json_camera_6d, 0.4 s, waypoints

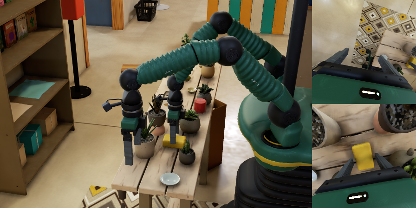R 84 144 1910, 1 89 47, 21 -46 86, 78. L -76 158 1422, 1 88 47, 19 -46 87, 110. Base. Camera 1065, 0 -88 -47
{"right": {"position": [0.084, 0.144, 1.910], "rotation": [-0.977, -0.092, 0.193, 0.213, -0.456, 0.864], "gripper": 0.078}, "left": {"position": [-0.076, 0.158, 1.422], "rotation": [-0.983, -0.082, 0.167, 0.186, -0.459, 0.869], "gripper": 0.110}, "base": [0.000, 0.000, 0.000]}

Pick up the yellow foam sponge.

{"right": {"position": [0.083, 0.163, 1.920], "rotation": [-0.978, -0.096, 0.187, 0.210, -0.453, 0.866], "gripper": 0.078}, "left": {"position": [-0.076, 0.158, 1.423], "rotation": [-0.983, -0.081, 0.167, 0.186, -0.459, 0.869], "gripper": 0.110}, "base": [0.000, 0.000, 0.000]}
